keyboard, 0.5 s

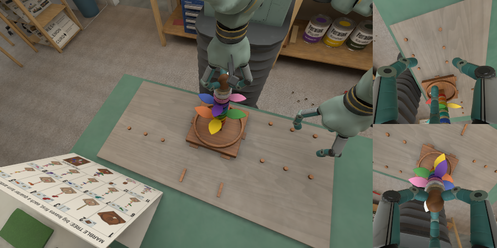R 63 396 327, -1 100 1, -86 -1 52, 27, tips 0 -22 132, 20 11 131, -18 10 132. L 303 473 197, 0 100 0, -12 0 -99, 80, tips 0 48 147, 41 -24 147, -42 -24 146. Base. Camera 684, -9 88 46, 100 10 0

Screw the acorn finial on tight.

R> e62 x15 L> x1
